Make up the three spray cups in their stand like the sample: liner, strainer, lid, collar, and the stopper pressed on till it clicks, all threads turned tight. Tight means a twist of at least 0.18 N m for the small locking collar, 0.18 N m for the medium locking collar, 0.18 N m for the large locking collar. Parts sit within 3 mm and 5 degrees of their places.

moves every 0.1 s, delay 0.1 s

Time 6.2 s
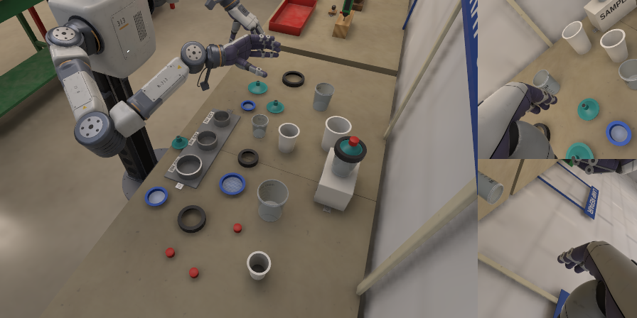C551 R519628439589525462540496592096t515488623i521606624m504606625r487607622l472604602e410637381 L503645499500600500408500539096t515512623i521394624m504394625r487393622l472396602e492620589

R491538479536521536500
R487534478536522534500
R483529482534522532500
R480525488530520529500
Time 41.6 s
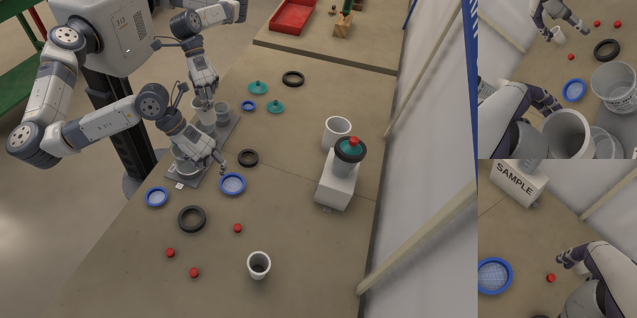C551 R474659375500600500592500461096t515490624i524604625m506604626r490540566l479539560e374635370 L468653435500600500454500589063t515493624i523414625m506416625r490459560l478460554e493623530

hold
L496500498499500504500
L492500497498500507500
L493501498498500506500
L497503499
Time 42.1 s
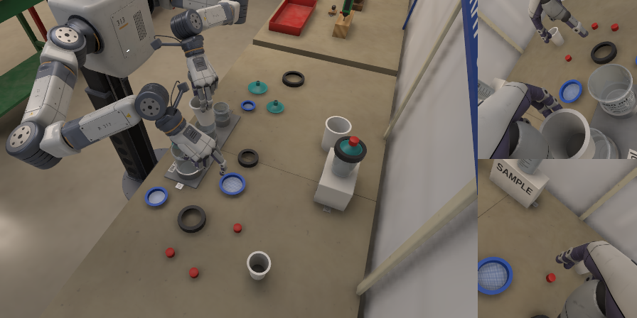C551 R474659375500600500592500461096t515490624i524604625m506604626r490540566l479539560e374635370 L466653434495600498454499589063t515493624i523414625m506416625r490459560l478460554e493625530

L500506500500500501500t499495500i500504500m500502500
L501510500
L502521500
L503532501
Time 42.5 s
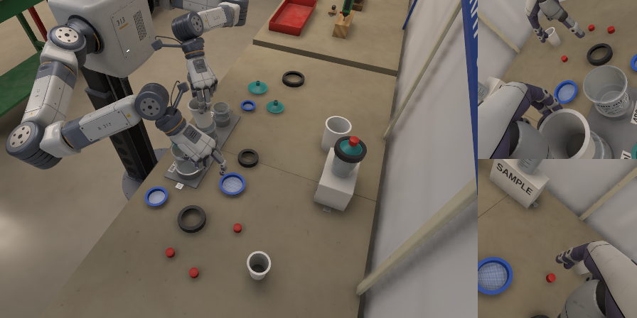C551 R474659375500600500592500461096t515490624i524604625m506604626r490540566l479539560e374635370 L466656434493600498455499589062t514493624i524414625m506417625r490459560l478460554e493628530

L504539502
L505539502
L504532501e500514507
L503524501e500509505
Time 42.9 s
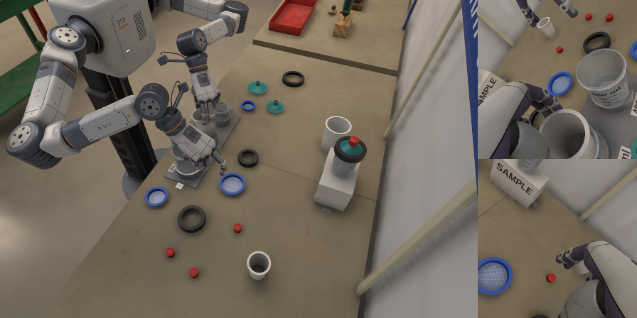C551 R474659375500600500592500461096t515490624i524604625m506604626r490540566l479539560e374635370 L468672434493600498455498589062t514493624i524415625m506417625r490459560l478460554e493636533

L502514500t502495500
L501509500
L500506500
L500505501
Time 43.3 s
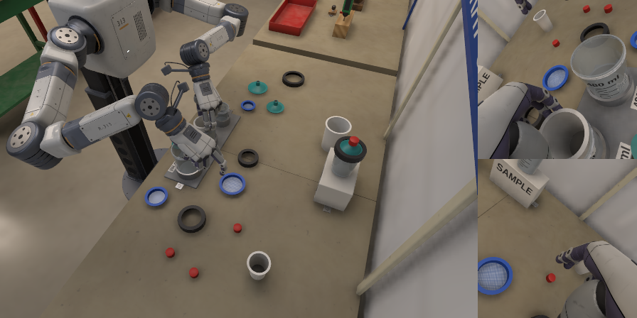C551 R474659375500600500592500461096t515490624i524604625m506604626r490540566l479539560e374636370 L468677434493600498455499589062t515493624i524415625m506417625r490459560l478460554e493638534

hold
hold
hold
L501502500t499496500i500502500
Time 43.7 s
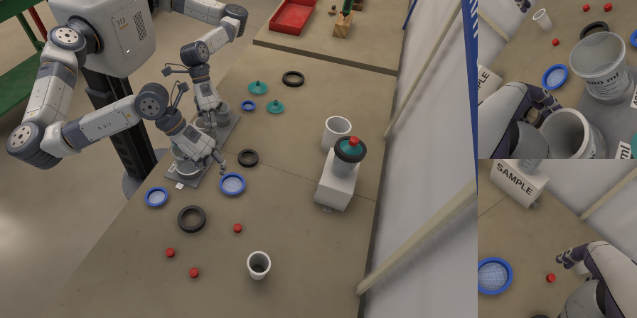C551 R474659375500600500592500461096t515490624i524604625m506604626r490540566l479539560e374636370 L468677435493600498455499589061t516492624i524415625m506417625r490459560l478460554e493638534

Lt500499500i500501500m500501500
L500503500t500501500i500499500m500499500
L500504500t500503500i500497500m500497500
L500504500t500505500i500495500m500495500
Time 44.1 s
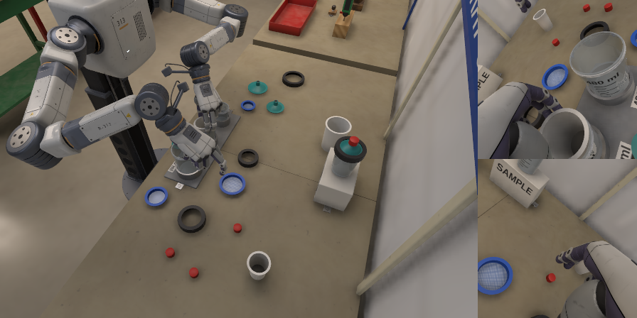C551 R474659375500600500592500461096t515490624i524604625m506604626r490540566l479539560e374636370 L468678434494600497455499589064t515494624i524414625m506417624r490459560l478460554e493639534

L500505500t500512500i500489500m500484501r500500502l500500502
L500506500t500509500i500490500m500483501
L500506500m500484501r500500502
L500502499m500497500r500500502l500500502
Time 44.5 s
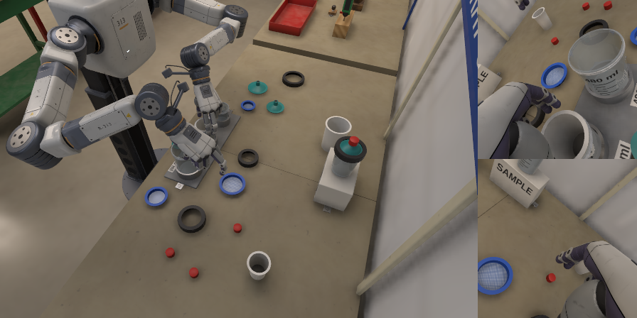C551 R474659375500600500592500461096t515490624i524604625m506604626r490540566l479539560e374636370 L468679435493600498454499589089t515505624i524402626m506398625r490459562l478460556e492640535

Lm500503500r500500502
Lm500505500r500500502
Lr500500502l501500501
hold
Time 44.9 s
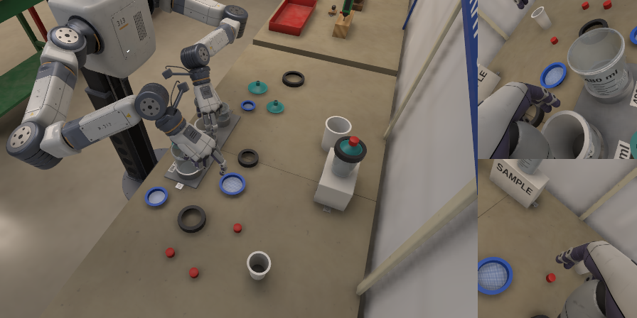C551 R474659375500600500592500461096t515490624i524604625m506604626r490540566l479539560e374636370 L468679434493600498454499589088t515505624i524402626m506402625r490459565l478460558e492640534

L500497500500500499500r500501501
L499491500501500497500r500501501l500501501
L499486500501500495500
L499484500501500495500
L499487500501500496500
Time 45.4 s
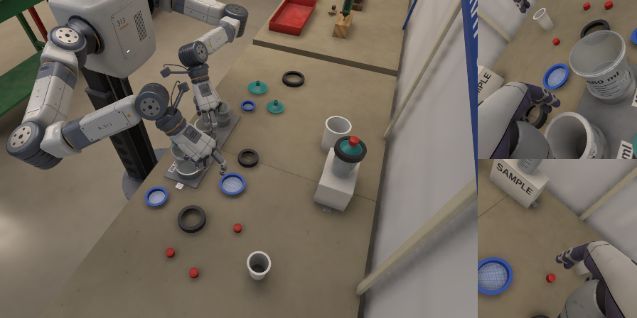C551 R474659375500600500592500461096t515490624i524604625m506604626r490540566l479539560e374636370 L468675435498600499454500589088t515505624i524402626m506402625r490460566l478461559e493636533

hold
hold
hold
B500500501
B500499507
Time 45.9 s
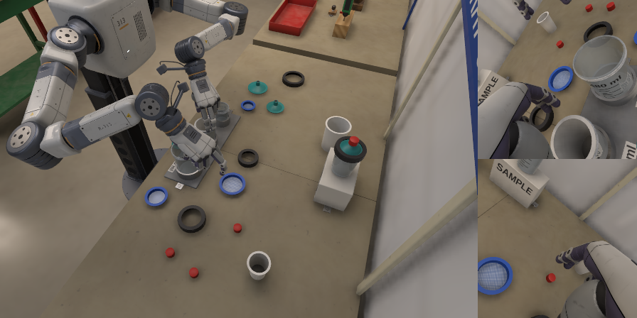C551 R474659375500600500592500462096t515490624i524604625m506604626r490540566l479539560e374636370 L468673435500600500454500589088t515505624i524402626m506402625r490460566l478461559e493635532

B500496519
B500493533
B500491546
B499489557
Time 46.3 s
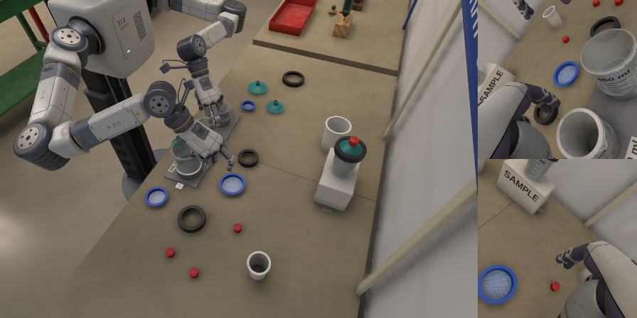C551 R483659381500600500595500468096t515490624i524604625m506604626r490540566l479539560e386636368 L472673439500600500448500585088t515505624i524402626m506402625r490460566l478461559e489635540

B498487565
B498486570
B498485574
B497485574
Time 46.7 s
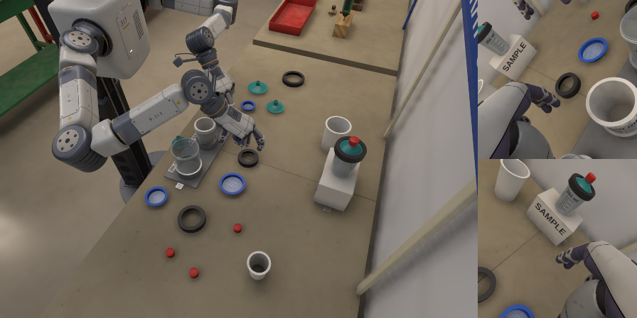C551 R504659400500600500599500488096t515490624i524604625m506604626r490540566l479539560e413636368 L482673456500600500432500573088t515505624i524402626m506402625r490460566l478461559e478635558

B495486572
B495488567
B496490557
B496492548
